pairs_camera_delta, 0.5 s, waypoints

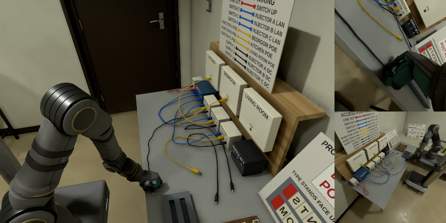R -56 302 804, 9 87 48, 98 -18 13, 1, tips 15 29 90, 16 48 92, 5 37 56. Base. Camera 1455, -7 -81 -58

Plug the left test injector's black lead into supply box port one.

position x=-1 y=-11 z=-8 grip=-1 thumb thumb_x=+1 thumb_y=+5 thumb_z=-2 index index_x=+1 index_y=-6 index_z=-3 middle middle_x=+0 middle_y=+1 middle_z=-4 | base forward=+0 left=+0 turn_left=+0.0
